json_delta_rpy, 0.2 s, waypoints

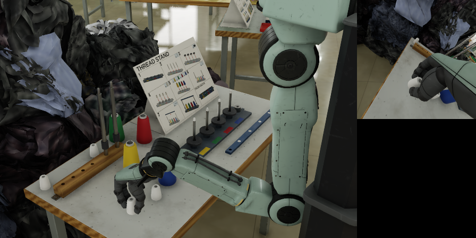R 422 183 843, 0 0 -100, 100 0 0, 24, tips 20 32 148, 31 75 150, 9 74 150, -13 50 71. Camera -336 761 1695, 60 -62 -51, -72 -69 -1

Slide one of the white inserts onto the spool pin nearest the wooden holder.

{"arm": {"position": {"x": 9.1, "y": -45.0, "z": 26.9}, "rotation": {"roll": -0.4, "pitch": 0.2, "yaw": -0.2}, "grip": 0.08, "thumb": {"thumb_x": 0.5, "thumb_y": 10.3, "thumb_z": -2.4}, "index": {"index_x": -1.0, "index_y": -5.8, "index_z": -1.6}, "middle": {"middle_x": -0.3, "middle_y": -5.7, "middle_z": -2.0}, "ring": {"ring_x": 0.0, "ring_y": 0.9, "ring_z": -2.2}}}
